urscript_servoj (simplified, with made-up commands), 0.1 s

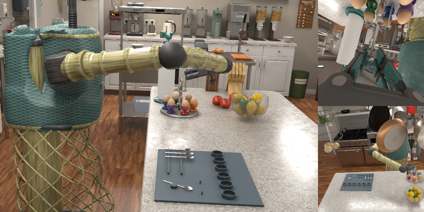R joints 103 11 72 81 -5 -77 82, 623 244 232, -78 51 -37, -56 -83 1, 21. Torso joints 686. Base. Camera 750 -1898 665, -13 95 -28, 99 15 4
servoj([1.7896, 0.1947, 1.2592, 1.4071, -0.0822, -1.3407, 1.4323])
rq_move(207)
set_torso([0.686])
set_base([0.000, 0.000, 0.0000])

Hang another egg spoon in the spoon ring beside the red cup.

servoj([1.7881, 0.1963, 1.2572, 1.4103, -0.0833, -1.3383, 1.4298])
rq_move(227)
set_base([0.000, 0.000, 0.0001])
